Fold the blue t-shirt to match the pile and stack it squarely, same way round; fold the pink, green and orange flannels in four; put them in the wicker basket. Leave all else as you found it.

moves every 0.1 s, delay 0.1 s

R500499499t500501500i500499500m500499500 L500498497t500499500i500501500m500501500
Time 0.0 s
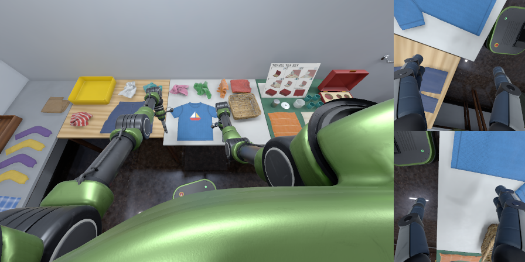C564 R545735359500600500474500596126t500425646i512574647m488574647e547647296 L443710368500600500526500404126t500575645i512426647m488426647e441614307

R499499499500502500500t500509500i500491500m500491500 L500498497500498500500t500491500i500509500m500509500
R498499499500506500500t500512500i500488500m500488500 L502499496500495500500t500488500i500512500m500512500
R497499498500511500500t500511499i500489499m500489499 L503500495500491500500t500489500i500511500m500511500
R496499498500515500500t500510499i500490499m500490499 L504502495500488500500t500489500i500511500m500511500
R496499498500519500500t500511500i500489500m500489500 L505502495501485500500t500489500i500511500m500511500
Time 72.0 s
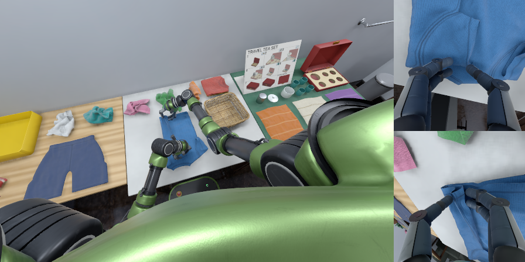C564 R448699372457590488590544507024t500479645i512520647m488520646e527640304 L479694305500600500587500549024t500521646i512480647m488480647e439654215

R500496499502500493500 L500492499
hold
hold
hold
Ri500500501
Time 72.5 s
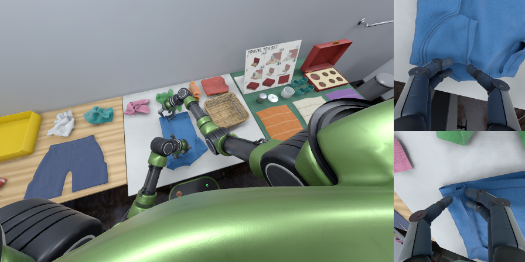C564 R448698372464593490593537507024t500479645i512520647m488520646e526640304 L479692305500600500587500549024t500521646i512480647m488480647e439654216

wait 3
R500500500501500497500 L500499499
R500501501502500494500 L500498499
R500501501503500490500 L499496499
R501502501504500486500 L498495499
R502502502505500484500 L497494499
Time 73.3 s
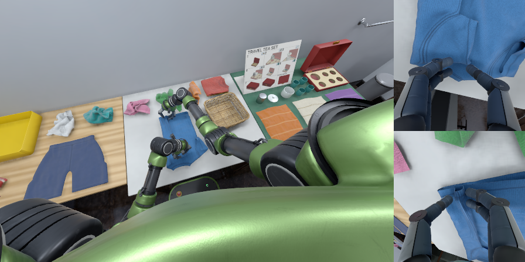C564 R448698373471595492595530508024t500479645i512520647m488520646e524639304 L479691305500600500587500549024t500521646i512480647m488480647e439654216

R503501502505500482500 L496493499
R505500502504500485500 L496493499
R507499502504500488500 L495493499
R510499502503500491500 L494493500
R512499503503500492500 L492493500
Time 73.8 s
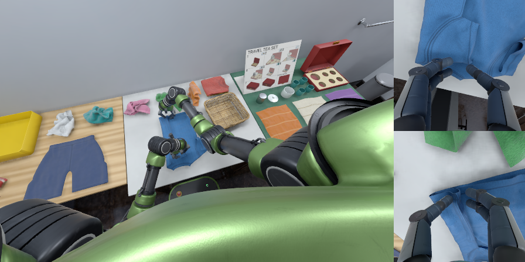C564 R451699374492600498599508509024t500479645i512520647m488520646e520638305 L477688305501600500587500549024t500521646i512480647m488480647e440654216

R514499503502500493500 L491493501
R515498504502500493500 L490493501
R516498504502500494500 L489493502
R516498504502500494500 L490493502
R515498503501500495500 L491494501
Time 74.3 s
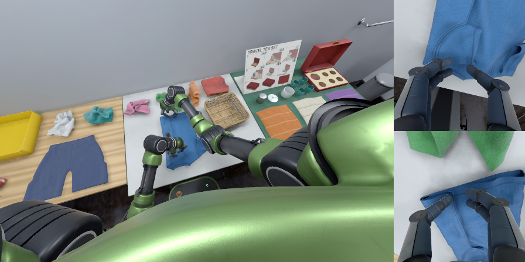C564 R457699376502600501600498510024t500479645i512520647m488520646e520638304 L473686306501600500587499549024t500521646i512480647m488480647e441654216

R512498502501500496500 L493495501
L495497500500500501500
L498498500
hold
hold
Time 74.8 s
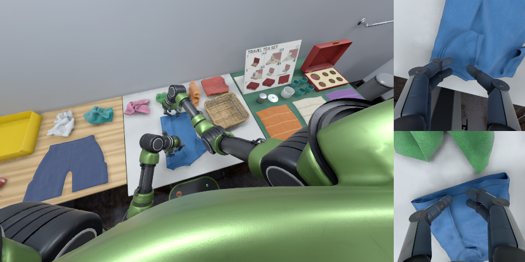C564 R460699377507600502599493509024t500479645i512520647m488520646e521638304 L470684307500600500587500549024t500521646i512480647m488480647e441654217

hold
hold
R507494499500500501500 L494497501t500498499i500501499m500502499
R515488498499500502500 L486495504t500493498i500505499m500506498
R525481496499500503500 L477491508t500497499i500502500m500503499
R532476494499500504500 L473490512t500493498i500505499m500506499
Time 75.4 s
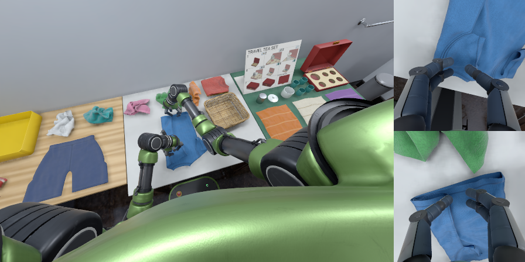C564 R464696376505600501599495510024t500479645i512520647m488520646e524640303 L466683308500600500587500549016t500517644i512483646m488484646e442654218

R538476490499500504500 L475491518t500502501i500499501m500498501
R541478487499500504500 L481494524
R545482482499499502500 L488496529
R547485478 L492498533t500502501
R550488473499498500500 L496499537
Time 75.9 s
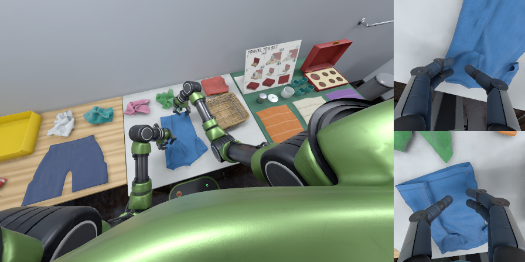C564 R481687370500600501599500510024t500479645i512520647m488520646e534647294 L459681318500600500587500549019t500519645i512482647m488482646e443655229

R550489469 L499499539
R547491466 L501499540
R542492463500499499500 L502499541
R534495461500498499500 L503499541
R527496460 L505499542
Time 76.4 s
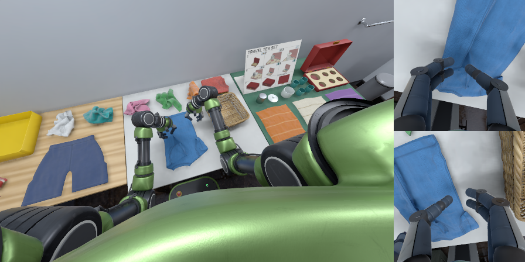C564 R500683356500600501599500512024t500479645i512520647m488520646e543653280 L459681335500600500587500549020t500519646i512482647m488482647e443654245

R520498459 L509500542
R515500457499499500500 L514502543
R513502456499498500500 L519504545501499500500
R512503456 L524505546
R512503457 L528506547
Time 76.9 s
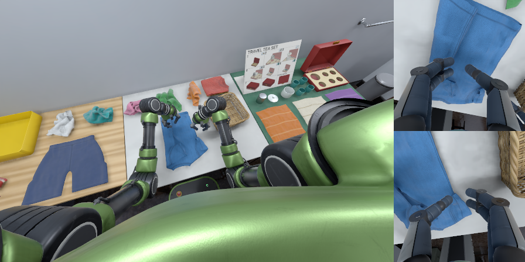C564 R507684339500600500599500515024t500479645i512520647m488520646e549655263 L465682354500600500587501550020t500519646i512482647m488482647e445649263

R512504459500499500500 L529508547
R510505462500498500500 L528510545500499500500
R509507466 L526512543
R505512470 L523516539
R501516474500498500500 L520520534
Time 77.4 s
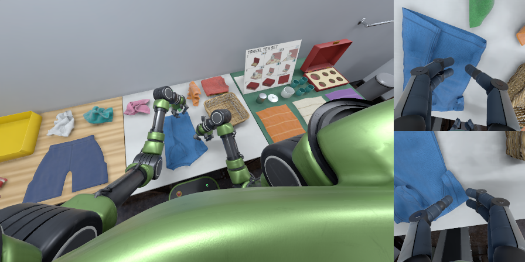C564 R510686324500600500599500517024t500479645i512520647m488520646e554654247 L476687373499600499586501551020t500519646i512482647m488482647e450641280

R498517480 L516521527
R497514485 L512518520
R498509491 L507511511
hold
L500501500
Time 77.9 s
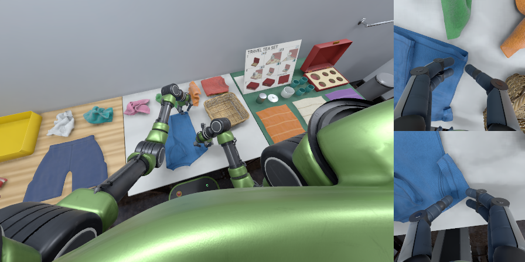C564 R510692318500600500598500518024t500479645i512520647m488520646e556653241 L481693382499600499586501551020t500519646i512482647m488482647e452635288

hold
L499500499
hold
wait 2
R498499499
L499499499
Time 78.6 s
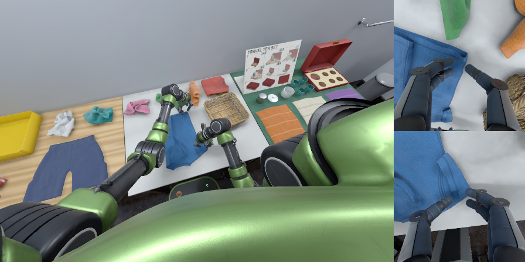C564 R510692318500600500598500518024t500479645i512520647m488520646e556653241 L481694382500600500586501551020t500519646i512482647m488482647e452635288

hold
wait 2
R499502499 L503501500
R498505498 L506504500
R498509497 L509508501
R498512496 L509511501
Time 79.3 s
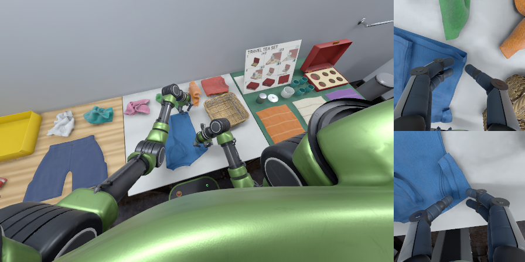C564 R509693318500600500598500518024t500479645i512520647m488520646e557653241 L482694382500600499586501551020t500519646i512482647m488482647e453635288

R499515497 L508513501
R499516497 L505514500
R500515498 L502514500
R500511498 L500512499
R500507499
